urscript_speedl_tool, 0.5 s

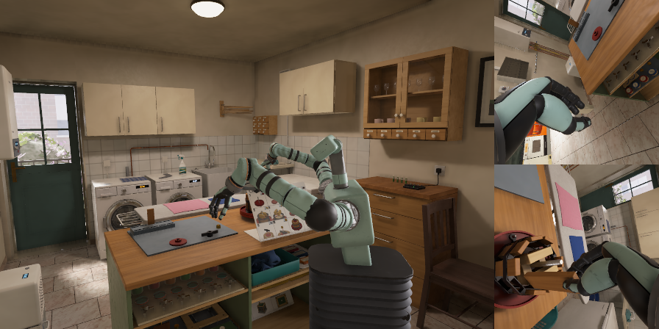R 125 306 1936, 18 93 31, -87 0 50, 7, tips 13 29 105, 19 48 106, 4 49 105. L -107 308 1013, -25 93 -25, 71 1 -70, 15, tips 13 -26 105, 17 -54 105, 4 -53 105. Base. Camera 1474, 0 12 99, 100 1 0

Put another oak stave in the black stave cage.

speedl(in_tool([-0.004, -0.004, 0.001, 0.00, 0.00, 0.00]), a=5) # right
rq_move(255) # right
set_thumb([-0.002, 0.002, -0.001]) # right
set_index([0.000, 0.000, 0.000]) # right
set_middle([0.000, 0.000, 0.000]) # right
speedl(in_tool([0.004, 0.003, -0.005, 0.00, 0.00, 0.00]), a=5) # left
rq_move(208) # left
set_thumb([0.000, 0.000, 0.000]) # left
set_index([0.000, 0.000, 0.000]) # left
set_middle([0.000, 0.000, 0.000]) # left
set_base([0.000, 0.000, 0.000])
